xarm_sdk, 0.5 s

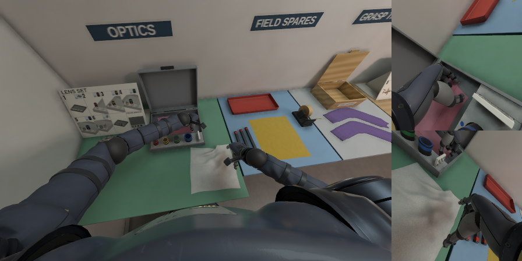R 349 -242 847, -7 0 -100, 100 4 -7, 72, tips 15 -12 123, 15 106 124, 6 44 74, -10 41 66, -22 39 60. L 593 -75 823, 1 -1 -100, -87 49 -2, 18, tips 14 -24 125, 15 -70 126, 7 -43 74, -10 -40 66, -21 -39 60. Base. Head -9 57. Camera 118 -11 1509, 54 -9 -84, -16 -99 0
right.set_servo_cartesian([349.4, -241.6, 846.9, -176.1, -0.1, 92.4])
right.set_gripper_position(639)
right.move_thumb(15.4, -12.4, 123.0)
right.move_index(15.4, 105.8, 123.7)
right.move_middle(6.4, 43.5, 74.4)
right.move_ring(-10.1, 40.7, 65.6)
right.move_little(-21.7, 39.3, 59.5)
left.set_servo_cartesian([592.6, -74.8, 822.7, -179.1, -0.3, -119.5])
left.set_gripper_position(162)
left.move_thumb(14.3, -23.6, 124.7)
left.move_index(15.3, -70.5, 125.6)
left.move_middle(6.7, -43.5, 73.9)
left.move_ring(-9.8, -40.4, 65.7)
left.move_little(-21.3, -38.8, 59.5)
base.move(0.0, 0.0, 0.0)
head.move(-9.0, 56.9)

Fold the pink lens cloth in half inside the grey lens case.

right.set_servo_cartesian([350.0, -241.7, 846.5, -176.1, -0.1, 92.4])
right.set_gripper_position(636)
right.move_thumb(15.2, -12.8, 122.7)
right.move_index(15.6, 105.3, 123.8)
right.move_middle(5.7, 43.6, 74.3)
right.move_ring(-10.1, 40.7, 65.7)
right.move_little(-21.5, 39.3, 59.6)
left.set_servo_cartesian([598.4, -74.9, 819.7, -178.9, -0.2, -116.5])
left.set_gripper_position(450)
left.move_thumb(16.5, 2.0, 123.6)
left.move_index(15.1, -89.1, 125.6)
left.move_middle(6.6, -43.5, 74.1)
left.move_ring(-9.8, -40.4, 65.9)
left.move_little(-20.9, -39.2, 59.1)
